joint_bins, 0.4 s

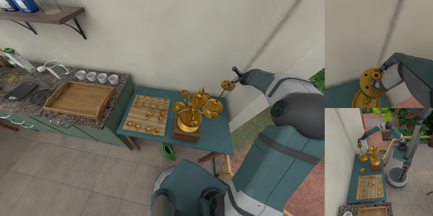R joints -15 35 85 16 40, 731 220 368, 12 44 -89, 96 -27 0, 10, tips 15 29 124, 15 63 125, 6 45 63. Torso joints 715. Base. Head 40 56. Camera -5 219 895, 43 36 -83, 64 -77 0

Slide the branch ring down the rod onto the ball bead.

128 128 128 128 128 0 128 128 128 128 128 128 128 128 128 128 128 128 128 128 128
